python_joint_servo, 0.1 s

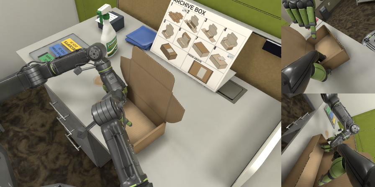R joints 80 24 -65 108 65 -72 -15, 487 31 126, 49 -5 -87, 8 100 -1, 70, tips 15 -12 123, 15 103 124, 6 44 77, -10 40 68, -21 38 66. L joints 60 36 -43 83 89 -89 -48, 518 165 27, 0 1 -100, -10 100 1, 4, tips 16 -40 122, 22 -58 124, 4 -59 123, -12 -59 122, -28 -60 109. Torso joints 231. Base. Camera 273 -398 781, 37 54 -76, 83 -56 1
right.servo_j([1.392, 0.416, -1.142, 1.880, 1.137, -1.252, -0.261])
right.gripper.move(0.070)
right.move_thumb(0.015, -0.012, 0.123)
right.move_index(0.015, 0.103, 0.124)
right.move_middle(0.006, 0.044, 0.077)
right.move_ring(-0.010, 0.040, 0.068)
right.move_little(-0.021, 0.038, 0.066)
left.servo_j([1.053, 0.624, -0.749, 1.442, 1.554, -1.552, -0.839])
left.gripper.move(0.004)
left.move_thumb(0.016, -0.040, 0.122)
left.move_index(0.022, -0.058, 0.124)
left.move_middle(0.004, -0.059, 0.123)
left.move_ring(-0.012, -0.059, 0.122)
left.move_little(-0.028, -0.060, 0.109)
torso.move(0.231)
base.move(0.000, 0.000, 0.000)

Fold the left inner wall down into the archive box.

right.servo_j([1.392, 0.415, -1.142, 1.877, 1.138, -1.251, -0.263])
right.gripper.move(0.067)
right.move_thumb(0.015, -0.009, 0.124)
right.move_index(0.015, 0.101, 0.124)
right.move_middle(0.006, 0.043, 0.075)
right.move_ring(-0.010, 0.040, 0.067)
right.move_little(-0.021, 0.039, 0.060)
left.servo_j([1.041, 0.623, -0.753, 1.437, 1.548, -1.543, -0.846])
left.gripper.move(0.000)
left.move_thumb(0.018, -0.063, 0.112)
left.move_index(0.020, -0.044, 0.119)
left.move_middle(0.005, -0.054, 0.121)
left.move_ring(-0.012, -0.055, 0.120)
